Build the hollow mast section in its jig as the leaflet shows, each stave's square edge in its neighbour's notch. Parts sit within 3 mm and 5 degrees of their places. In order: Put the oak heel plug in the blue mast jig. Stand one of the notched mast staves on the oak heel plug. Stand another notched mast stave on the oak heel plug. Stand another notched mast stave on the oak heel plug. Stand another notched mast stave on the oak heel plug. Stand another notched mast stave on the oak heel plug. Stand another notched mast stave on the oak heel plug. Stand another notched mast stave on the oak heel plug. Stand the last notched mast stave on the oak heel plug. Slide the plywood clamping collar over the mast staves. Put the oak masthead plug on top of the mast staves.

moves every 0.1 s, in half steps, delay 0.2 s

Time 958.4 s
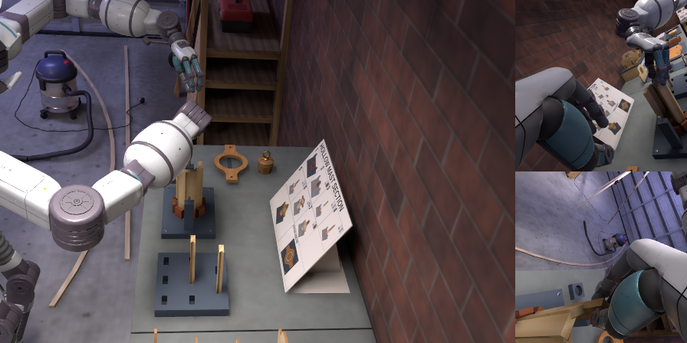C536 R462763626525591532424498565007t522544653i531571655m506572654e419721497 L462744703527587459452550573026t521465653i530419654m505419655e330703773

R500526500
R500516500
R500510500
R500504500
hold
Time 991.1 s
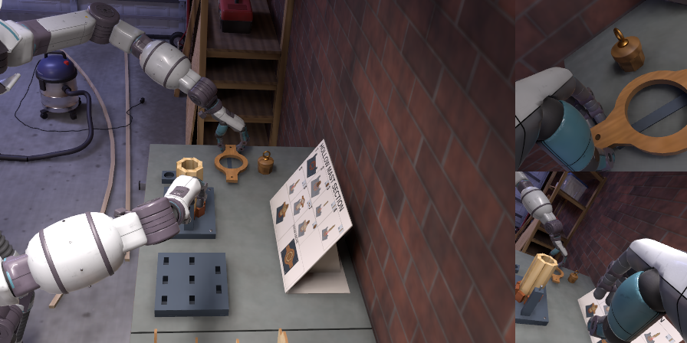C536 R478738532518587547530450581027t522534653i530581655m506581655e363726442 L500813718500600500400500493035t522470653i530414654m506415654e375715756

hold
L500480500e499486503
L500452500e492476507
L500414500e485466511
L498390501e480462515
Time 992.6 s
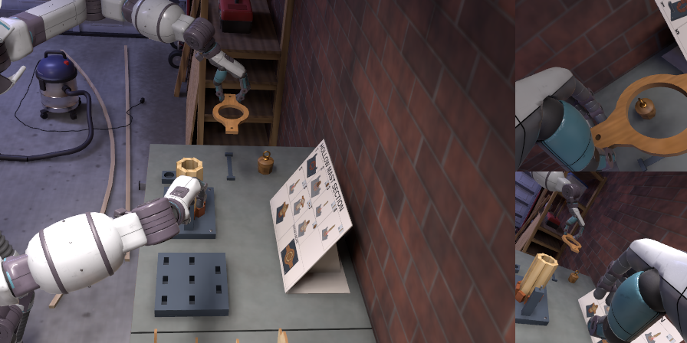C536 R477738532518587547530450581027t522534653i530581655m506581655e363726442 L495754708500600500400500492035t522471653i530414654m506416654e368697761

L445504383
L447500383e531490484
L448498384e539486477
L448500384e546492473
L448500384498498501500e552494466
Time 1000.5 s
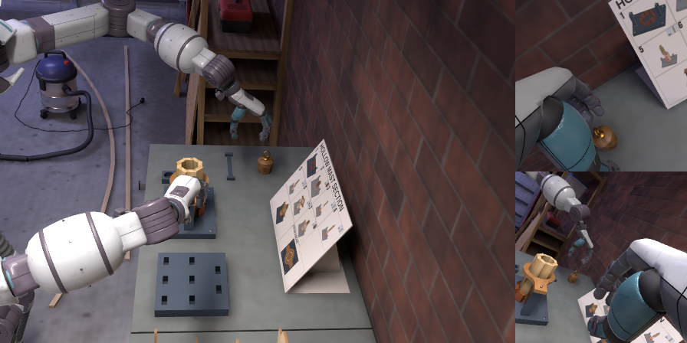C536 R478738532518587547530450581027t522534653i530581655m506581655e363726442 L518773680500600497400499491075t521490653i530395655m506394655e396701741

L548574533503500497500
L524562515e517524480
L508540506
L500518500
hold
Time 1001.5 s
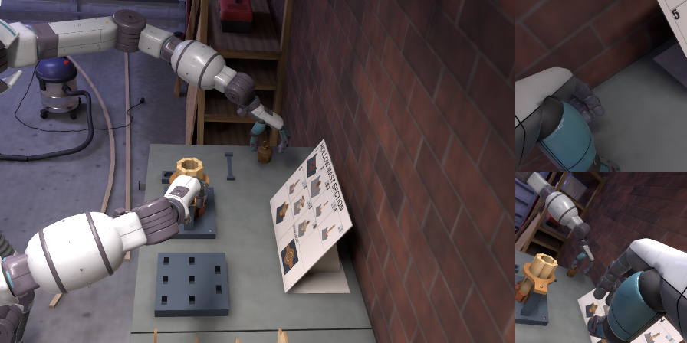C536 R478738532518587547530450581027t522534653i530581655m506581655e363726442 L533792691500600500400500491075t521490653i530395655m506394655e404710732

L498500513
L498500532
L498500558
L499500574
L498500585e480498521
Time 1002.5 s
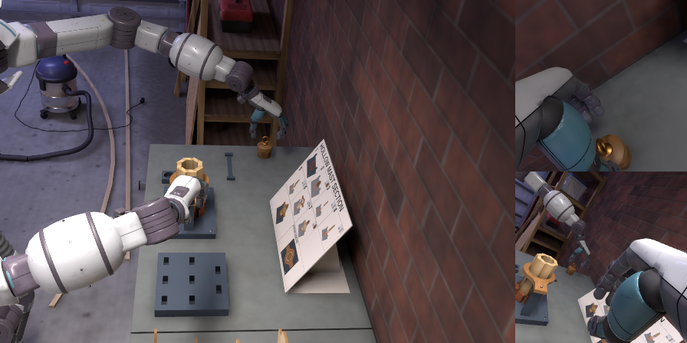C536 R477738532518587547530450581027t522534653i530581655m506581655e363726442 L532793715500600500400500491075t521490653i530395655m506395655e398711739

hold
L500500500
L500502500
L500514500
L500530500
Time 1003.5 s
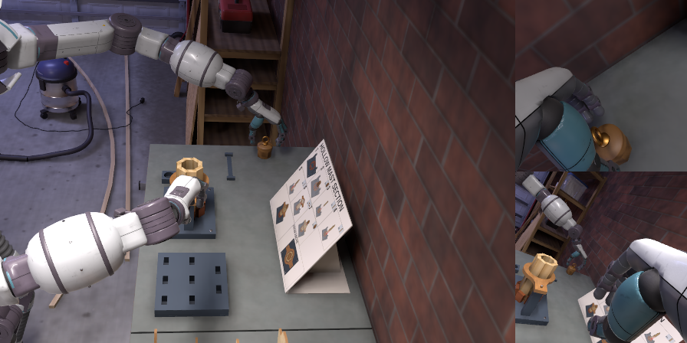C536 R478738532518587547530450581027t522534653i530581655m506581655e363726442 L532803717500600500400500491075t521490653i530395655m506395655e399716738

hold
L500498500
hold
Lt500497500i499502500m500502500
Lt500494500i499505500m500505500
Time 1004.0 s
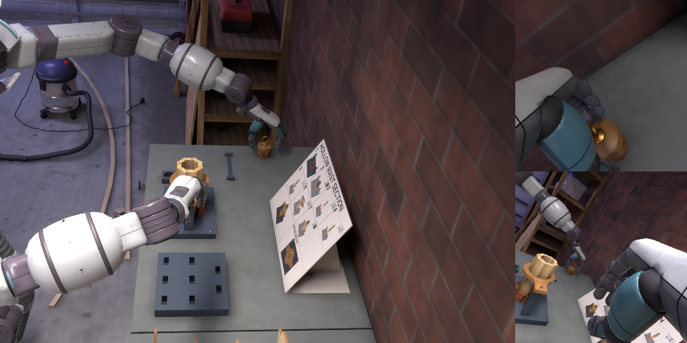C536 R477738532518587547530450581027t522534653i530581655m506581655e363726442 L532806717500600500400500491075t521490653i530395655m506395655e399717737

Lt500494500i500505500m500505500
Lt500495500i500505500m500505500
Lt500496500i500505500m500505500
Lt500496500i500505500m500505500
Lt500496500i500505500m500505500
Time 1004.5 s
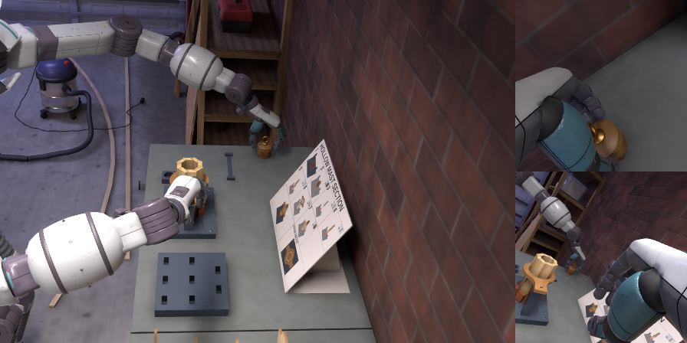C536 R478738532518587547530450581027t522534653i530581655m506581655e363726442 L532806717500600500400500491063t522484653i530400655m506400655e399717737

Lt500496500i500505500m500506500
Lt500502500i500505500m500506500
Li500501500m500506500
Lt500497500i500502500m500501500
Lt500487499i500506499m500501499
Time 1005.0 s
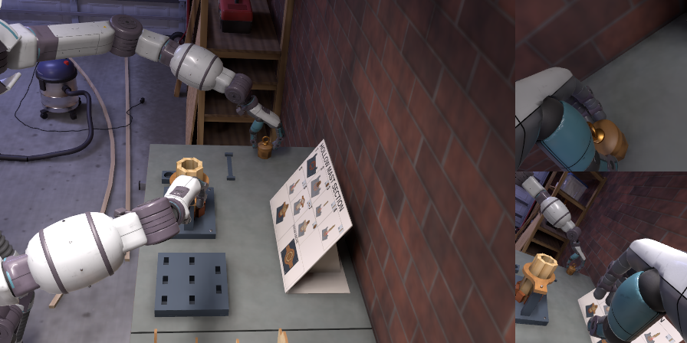C536 R478738532518587547530450581027t522534653i530581655m506581655e363726442 L532806717500600500400500491053t522482653i530407655m506408655e399717737

Lt501480497i500510498m500502498
Lt501481497i500511498m500505498
Lt502481497i500513497m500507498
hold
hold
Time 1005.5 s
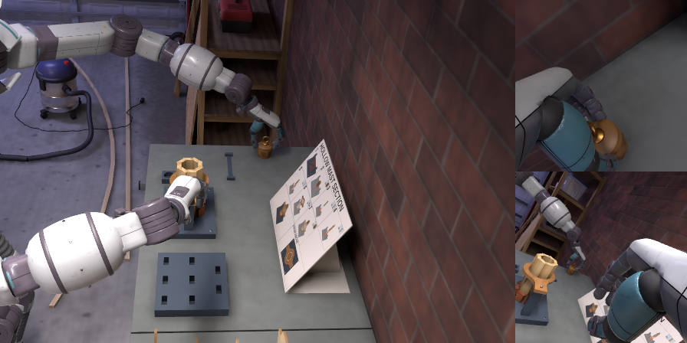C536 R478738532518587547530450581027t522534653i530581655m506581655e363726442 L532806717500600500400500491050t521478653i530408655m506408654e399717737

L500480500i499512498
L500454500
L500416500500502500500
L500390500500508500500e488454516
L500376500500518500500e488450516
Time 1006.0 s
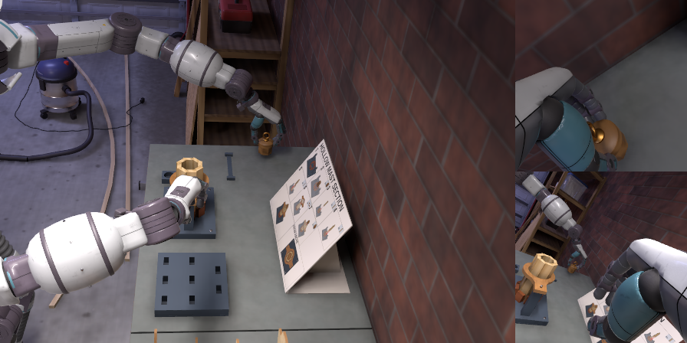C536 R478738532518587547530450581027t522534653i530581655m506581655e363726442 L532800717500600500400500491049t521479653i530408654m506409654e399715738

L499372498500526500500e490456514
L498376501499532503500e492464509
L499376496499536503500e496464501
L484394478500536500500e494470506
L468418452500536500500e487478513
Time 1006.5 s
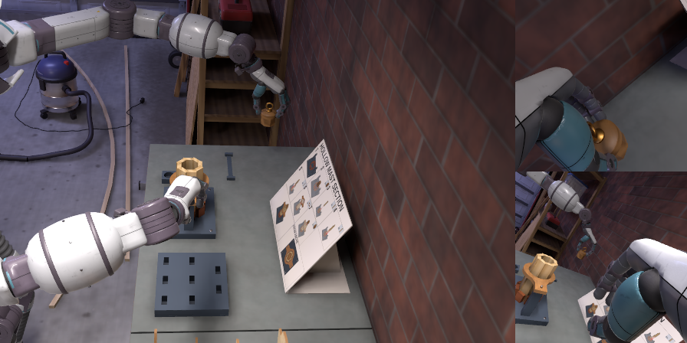C536 R478738532518587547530450581027t522534653i530581655m506581655e363726442 L532767717500600500401500512049t521479653i530408654m506409654e395704742

L449454426499536503500e482490516
L438480405499536503500e478498518
L431494396498536501500e478500518
L429502397498538501500e482504514
L428502395499538503500e492506507
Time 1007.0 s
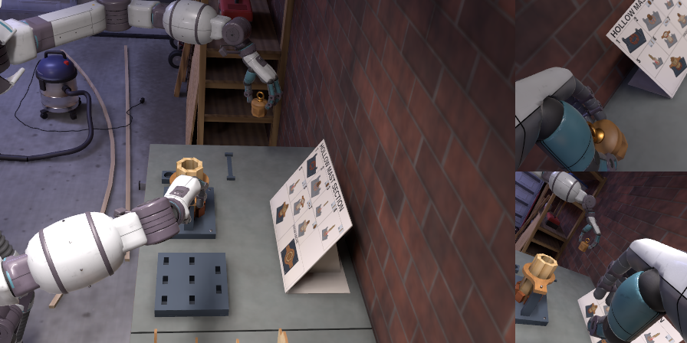C536 R478738532518587547530450581027t522534653i530581655m506581655e363726442 L521752699501600501410500544049t521479653i530408654m506409654e391699746

L430500394499536503500e495506504
L428502395499536503500e502504499
L428502393499536503500e502504499
L428502393499536503500e510504492
L428500395497536503500e515506489
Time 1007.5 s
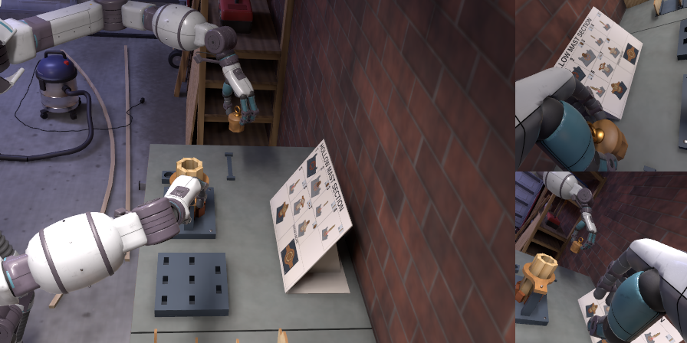C536 R478738532518587547530450581027t522534653i530581655m506581655e363726442 L502752671501600501430500572049t521479653i530408654m506409654e388700748

L430500394497536503500e517504486
L430504394499536503500e525506479
L430500394499538503500e529504474
L429502397499538503500e533506471
L436500405498536501500e534506468
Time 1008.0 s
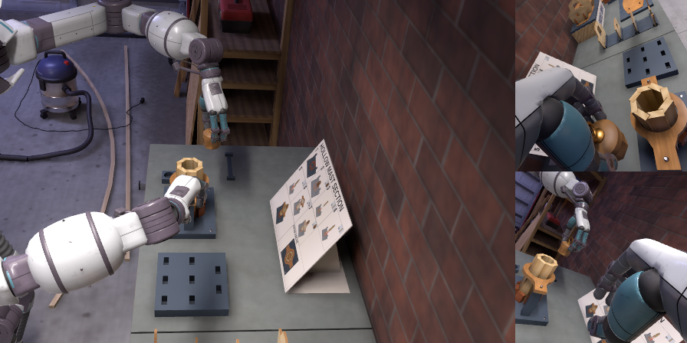C536 R478738532518587547530450581027t522534653i530581655m506581655e363726442 L483752643501600501458500591049t521479653i530408654m506409654e392701745

L446502419499534503500e534508468
L466500448499526503500
L484502478498516501500
L496500495498508501500
hold
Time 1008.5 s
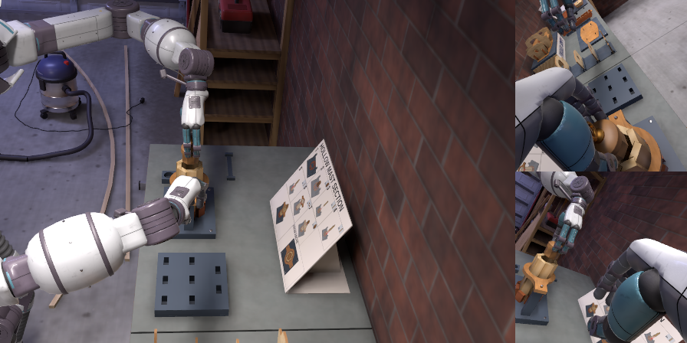C536 R478738532518587547530450581027t522534653i530581655m506581655e363726442 L469752623501600500486500599049t521479653i530408654m506409654e400702738

hold
hold
L499504498
L500508500501500502500
L500512500
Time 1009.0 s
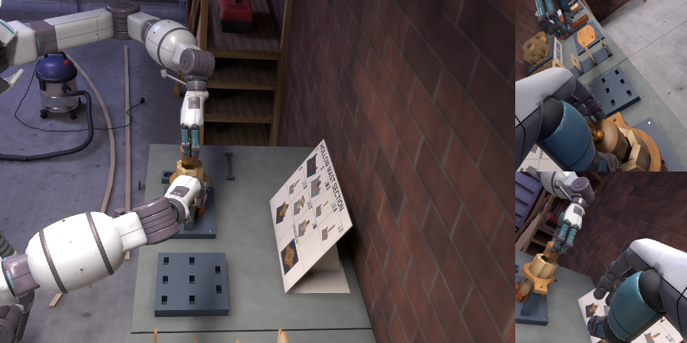C536 R478738532518587547530450581027t522534653i530581655m506581655e363726442 L469752623500600500488500599049t521479653i530408654m506409654e400703737

L502516499503498501500
L500520500
L500520500
L500522500
L499524498
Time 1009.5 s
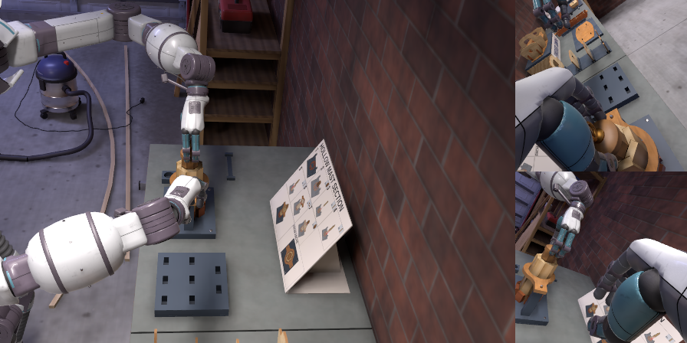C536 R478738532518587547530450581027t522534653i530581655m506581655e363726442 L469756623499600501487499599049t521479653i530408654m506409654e401704736

L499526498e499506503
L500524500e499504503
L500518500e497506503
L500510500e498504501
L500504500
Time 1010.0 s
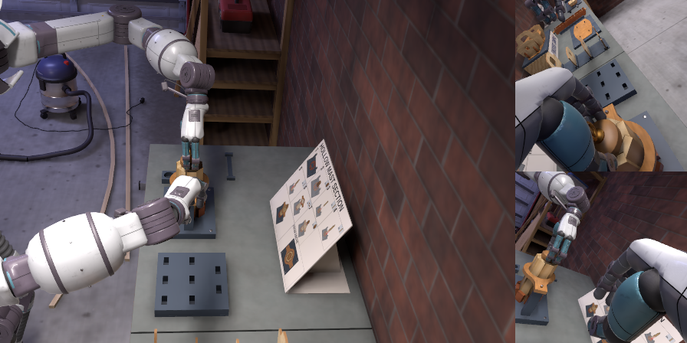C536 R478738532518587547530450581027t522534653i530581655m506581655e363726442 L469763623499600501487499599049t521479653i530408654m506409654e401706736

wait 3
L500500500t501486498i500510498m500504499
Lt500495500i500503500m500501500
Lt500501500i500499500m500499500
hold
Li500499500m500499500
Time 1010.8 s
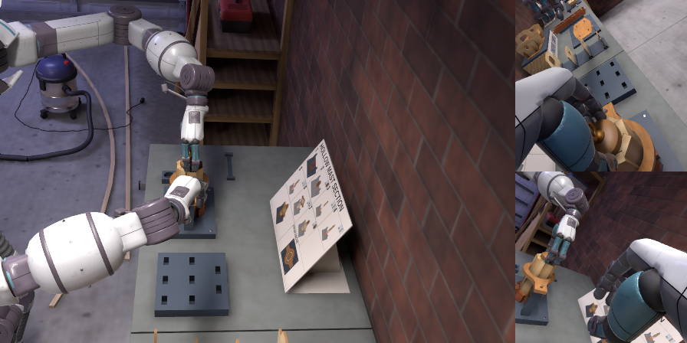C536 R478738532518587547530450581027t522534653i530581655m506581655e363726442 L469764623499600501487499599050t521479653i530408654m505409654e401707736

Lt500501500i500499500m500499500
Lt500503500i500497500m500497500
Lt500507500i500492500m500492500
Li500491500m500491500
Lt500503500i500494500
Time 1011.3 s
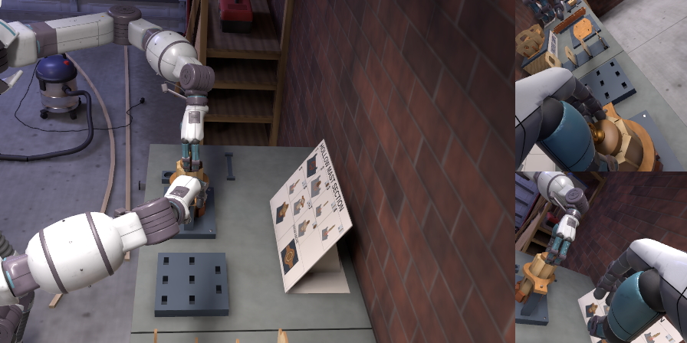C536 R478738532518587547530450581027t522534653i530581655m506581655e363726442 L469764623499600501487499599056t521482653i530405655m505406654e401707736

hold
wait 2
L500498500
hold
L500498500
L500496500
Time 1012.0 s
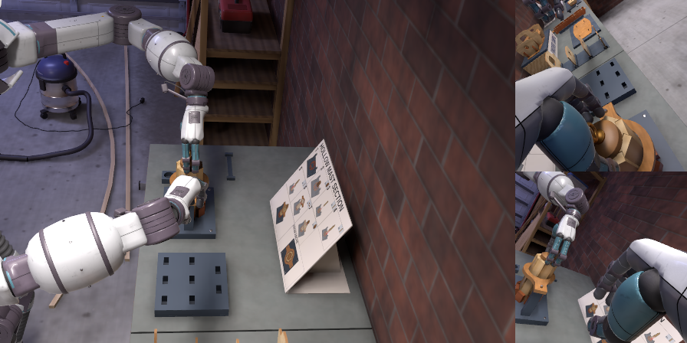C536 R478738532518587547530450581027t522534653i530581655m506581655e363726442 L469764623499600501487499599068t521487653i530398655m505398654e401707736

L500486500
L500472500
L499448503
L496428508e496468506
L487426525e480466521
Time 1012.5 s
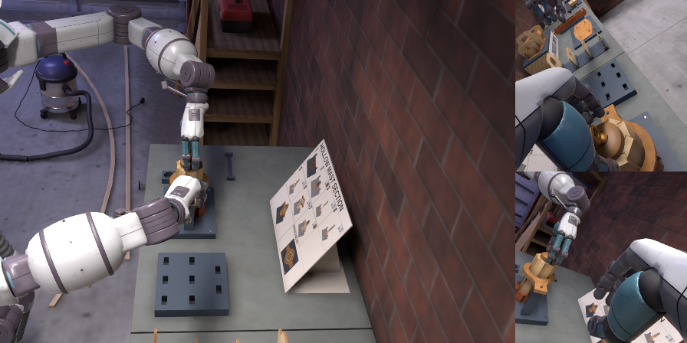C536 R478738532518587547530450581027t522534653i530581655m506581655e363726442 L469761623499600501487499599068t521487653i530398655m505398654e401706736

L474438550e462476538
L463460575e443488552
L458476591e429496561
L456486596e422500563
L456492590e424502556
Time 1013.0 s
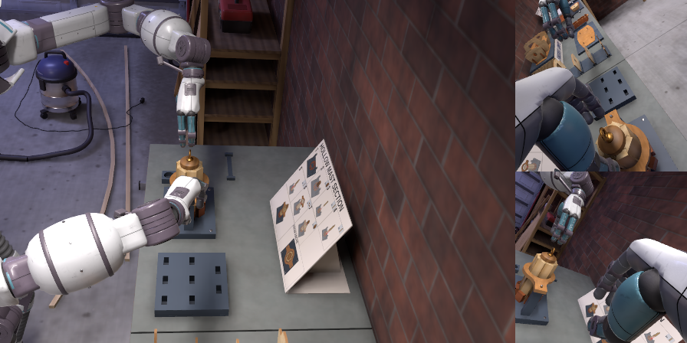C536 R478738532518587547530450581027t522534653i530581655m506581655e363726442 L464744632500600501487499599068t521487653i530398655m505398654e393699744

L465494568e440502541
L477494545e460500526
L490500522e481500512
L500502506501500502500
hold
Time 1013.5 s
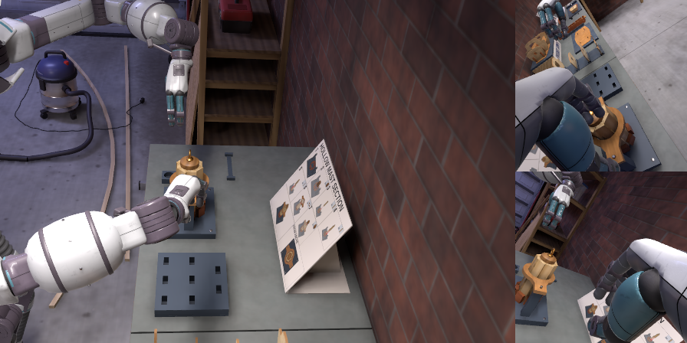C536 R477737532518587547530450581027t522534653i530581655m506581655e363726442 L454741653500600500487500599068t521487653i530398655m505398654e376699757

hold
hold
hold
hold
hold
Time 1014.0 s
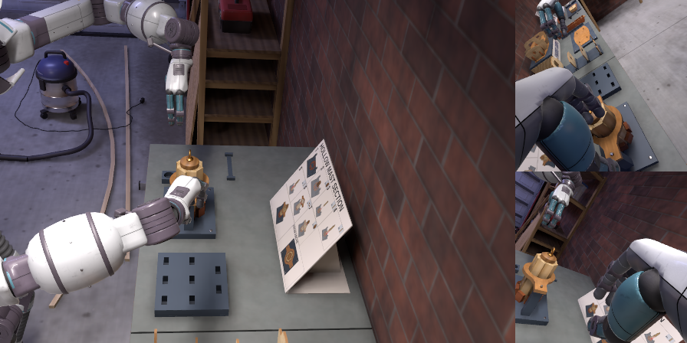C536 R478738532518587547530450581027t522534653i530581655m506581655e363726442 L454742654499600501487499599068t521487653i530398655m505398654e375699757

L500500500
hold
hold
hold
hold
